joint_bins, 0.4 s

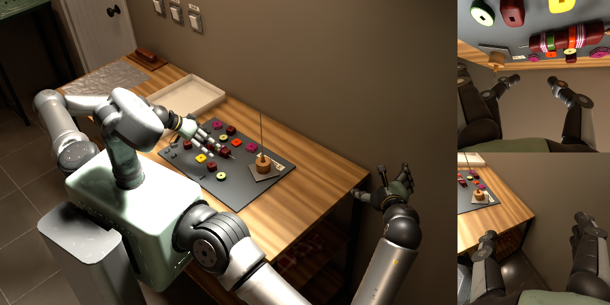R joints -19 64 50 117 -64 11 142, 528 -425 317, 77 48 -42, 62 -72 33, 126, tips 0 -75 145, 23 74 147, 0 74 147, -23 74 147. L joints 98 73 -115 117 -25 -10 2, 599 258 140, 61 -42 -67, 55 83 -1, 47, tips 0 33 145, 23 -102 129, 0 -31 146, -23 -102 129. Torso joints 751. Base. Camera -375 -690 1249, 56 50 -66, 60 -80 -9

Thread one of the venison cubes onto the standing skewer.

128 128 128 128 128 128 128 255 128 128 128 128 128 128 128 128 128 128 128 128 138 130 131 85 83 175 106 95 128 128 128 128 128 128 128 128 128 128 128 128 128 128 128 128
